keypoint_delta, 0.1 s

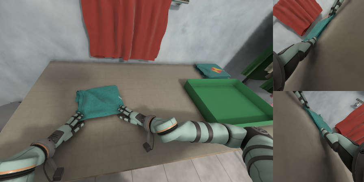R 32 470 258, -24 95 21, -70 -32 64, 24, tips 47 87 62, 23 120 83, 4 128 87. L -197 471 185, 5 95 31, -15 31 -94, 24, tips 47 -87 62, 23 -120 82, 4 -128 86. Base. Head -21 24. Camera 1162, 9 70 71, 99 -13 0

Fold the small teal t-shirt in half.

R497490504502499497510505490t500500500i501498502m500491509 L501487504498500500497504492t501500501i500504503m499504504 B500500500
